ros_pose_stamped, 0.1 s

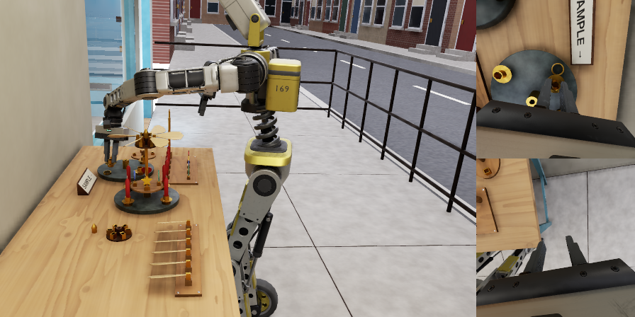R 307 -380 151, 19 7 -98, 34 -94 0, 40. L 540 121 67, 2 20 -98, 100 -7 0, 17. Base. Camera -89 1555 610, 10 -94 -33, -99 -13 5
right_pose: {position: {x: 0.3068, y: -0.3799, z: 0.1514}, orientation: {x: -0.979, y: -0.174, z: -0.102, w: 0.018}}
right_gripper: {position: 0.0402}
left_pose: {position: {x: 0.5399, y: 0.1214, z: 0.0666}, orientation: {x: -0.726, y: -0.679, z: -0.076, w: 0.069}}
left_gripper: {position: 0.0171}
base: {forward: 0.0000, left: 0.0000, turn_left: 0.000}

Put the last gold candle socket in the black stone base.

right_pose: {position: {x: 0.3068, y: -0.3801, z: 0.1514}, orientation: {x: -0.979, y: -0.174, z: -0.102, w: 0.018}}
right_gripper: {position: 0.0408}
left_pose: {position: {x: 0.5413, y: 0.1359, z: 0.0621}, orientation: {x: -0.726, y: -0.679, z: -0.077, w: 0.071}}
left_gripper: {position: 0.0111}
base: {forward: -0.0001, left: 0.0000, turn_left: 0.000}
